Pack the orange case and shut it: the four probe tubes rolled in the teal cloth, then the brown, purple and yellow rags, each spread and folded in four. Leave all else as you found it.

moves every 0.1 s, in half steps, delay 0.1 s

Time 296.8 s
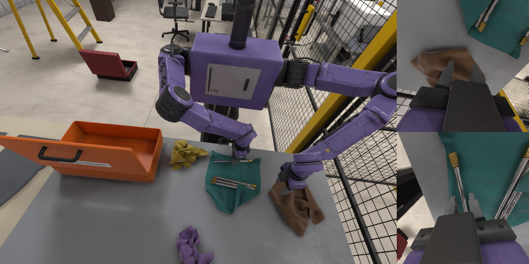C552 R555701363500600500503500400029e488597351 L597683323500600500496500600042e656585363

R500506500
hold
hold
R500500500500500500478
hold
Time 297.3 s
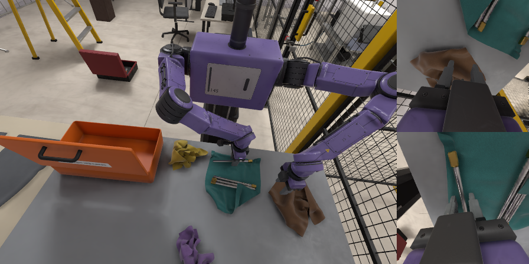C552 R555702363500600500504500400029e487598351 L597683323500600500496500600042e656584363

hold
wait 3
R500496500
R500490500
R499478497498502499500
R498470495498504499500
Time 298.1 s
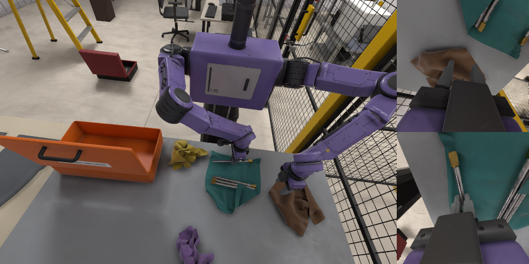C552 R555701363500600500504500400011e487598351 L597683323500600500496500600042e656584363

R496464480499510502500
R494466466499514502500e484482501
R495476451500518500500e480494499
R495488442500520500500
R494496439500522500500
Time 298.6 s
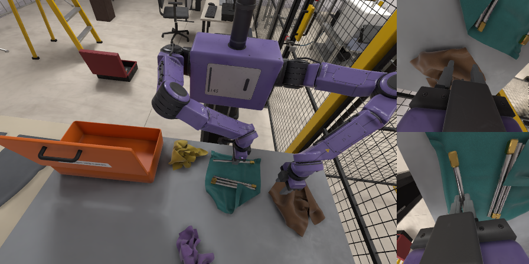C552 R554694356500600499494499400011e484593351 L597683323500600500496500600042e656584363

R492502438500522500500
R494512444500520500500
R496522449500516500500e499524497
R499530466498510499500e504530497
R499534484498506499500
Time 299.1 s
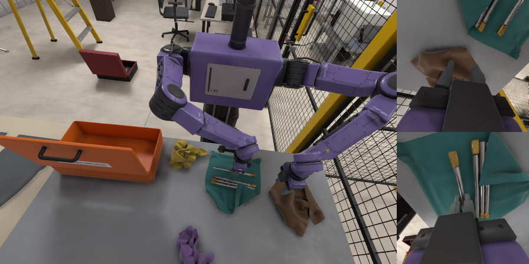C552 R553696344500600500480500402011e483595351 L597683323500600500496500600042e656584363

R500528496
R498518499500502500510
R500508500500500500505
hold
hold
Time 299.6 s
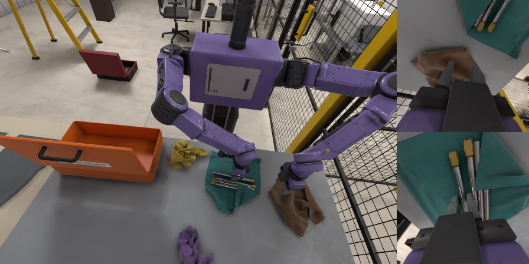C552 R553702342500600499477499403016e484599351 L597683323500600500496500600042e656584363

hold
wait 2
R500496500 L496500500500498500500
R498492499 L492500498500494500497
R498482499 L485500499500486500500
R497474501 L479498498500480500500
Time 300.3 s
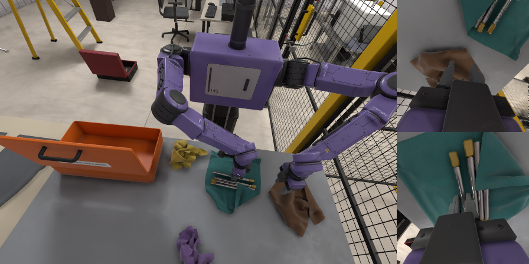C552 R553701342500600499477499403016e484599351 L596683323500600500494500600039e656584362

R496462500 L469500500500470500500
R489456499e479476501 L464500500498464499500
R480456495 L462504501500460500500
R472460493502502501503 L462506501500460500500
R464468491 L461506503500458500500e467494473
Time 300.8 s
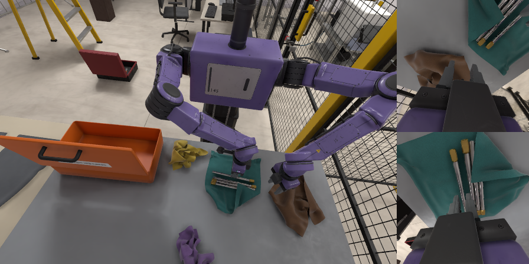C552 R550691341500600499477499403018e479592351 L588684323500600500466500594039e648580355

R459474489 L462506501499458502500e468496475
R454480489500502500500 L462506501499458502500e465492476
R452482488500504500503 L463508502500460500500e460488476
R450484489 L462506504500460500500e462492477
R450484489500504500500 L461506503500460500500
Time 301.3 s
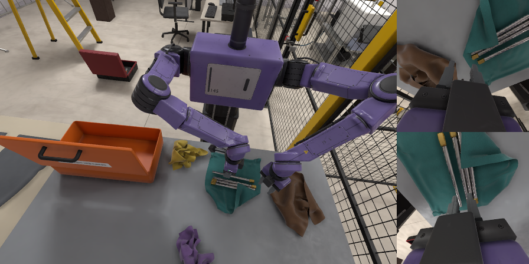C552 R540686338500600500475500403022e469588353 L579686323501600500437500578039e639578350

R452484488 L461506503499458502500
R452484488500504500503 L461508503499458502500
R452484488 L463508502500458500500
R452484488502504501500e455494514 L463508502500460500500
R452484488 L462506501500460500500
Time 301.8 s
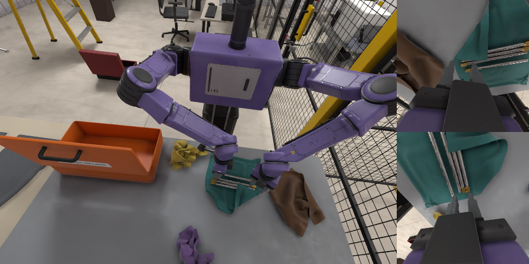C552 R530683336500600499472500404025e461585355 L572687324500600500417500556039e631576346

R451484487502504501504 L462506501500458500500e460498485
R451484487 L461506503499458502500
R452486488500504500500 L462506504499460502500
R461488490 L468506502500466500500
R467488491 L474504503500472500500
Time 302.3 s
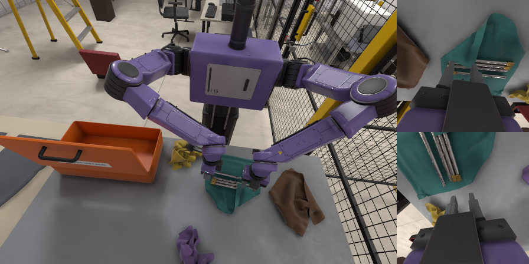C552 R519679333500600500470500405029e451583359 L563689324500600500404500527039e621575342

R476492495 L483504503500480500500
R486496497 L488502501500486500500
R494498499
hold
hold
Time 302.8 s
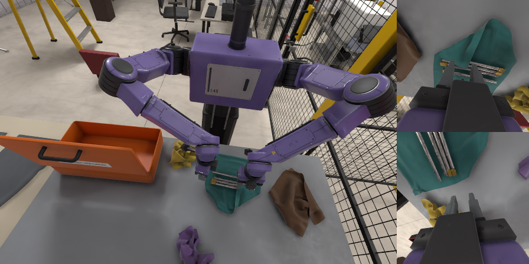C552 R515678332500600500470500405029e447582361 L560689325501600500401501514039e616574341

hold
L500502500
L501504503
L501506503
L499508506
L499510506499500502500e502510496
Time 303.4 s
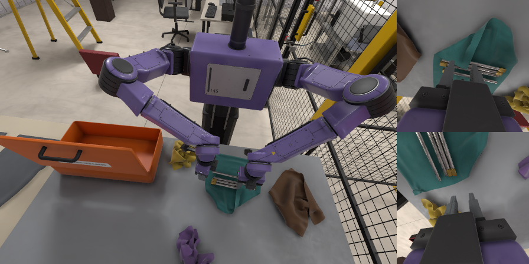C552 R515678332500600500470500405029e447582361 L560690325500600500401500514039e615575341

L499512506
L497512505
L497512505
L497512505
L499512506
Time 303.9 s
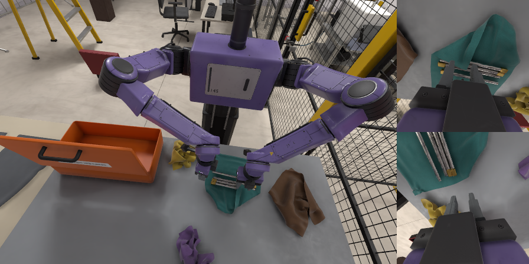C552 R515678332500600500470500405029e447582361 L559693326500600500401500514039e615576340

L499512506
L499512506
L498512504
L498512504
L498514504
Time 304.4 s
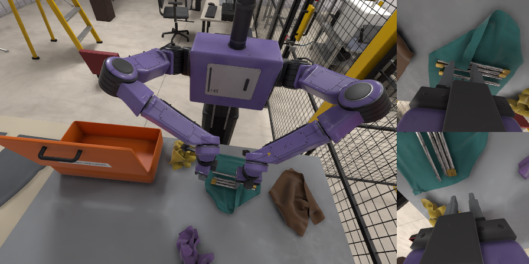C552 R515678332500600500470500405029e447582361 L559696328500600500401500514039e613578339

L500514504
L501514503
L499512502
L499512502
L499512502
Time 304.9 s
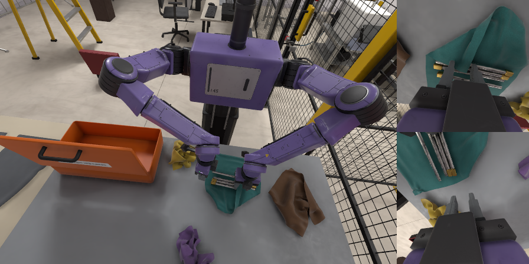C552 R515678332500600500470500405029e447582361 L559699328500600500401500514039e612579339

L500510500
hold
L500502500
L500500500
hold
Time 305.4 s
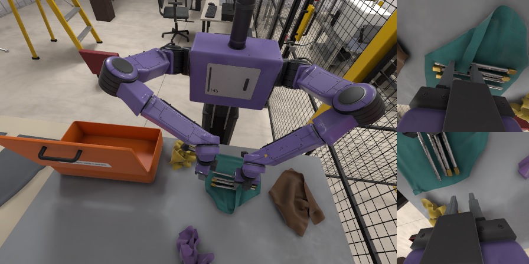C552 R515678332500600500470500405029e447582361 L559700328500600499401500514039e611580338

hold
hold
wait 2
L500502500
L500502500500500500487
hold
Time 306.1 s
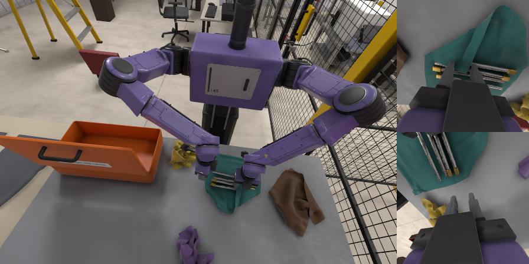C552 R515678332500600500470500405029e447582361 L559700328500600500401500514039e611580338

hold
hold
L500504500
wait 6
L500502500
hold
hold
L500504500
hold
hold
hold
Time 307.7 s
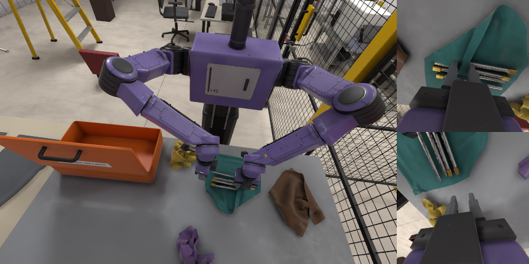C552 R515678332500600500470500405029e447582361 L559700328500600500401500514026e611580338

hold
hold
L500502500
hold
L500504500
hold
hold
hold
hold
hold
L500502500
hold
L500504500
hold
hold
hold
hold
hold
L500502500
hold
L500504500
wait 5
L500502500
hold
hold
L500504500
hold
hold
L500504500502500501490
L500502500502500501490
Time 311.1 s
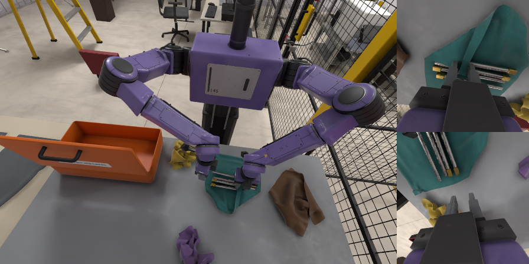C552 R515678332500600500470500405029e447582361 L559700328500600500401500514026e611579338

L501504498500500500490
hold
L500502500
hold
L500504500499500502494
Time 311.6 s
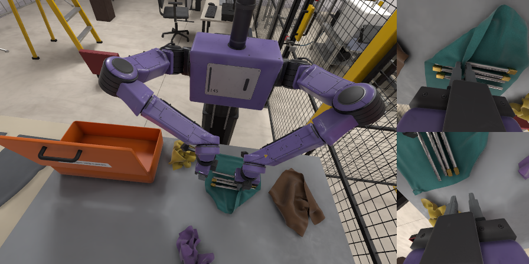C552 R515678332500600500470500405029e447582361 L559700328500600500401500514012e610579338

L500504500499500502494
hold
hold
L500502500
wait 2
L500504500
hold
L500502500
hold
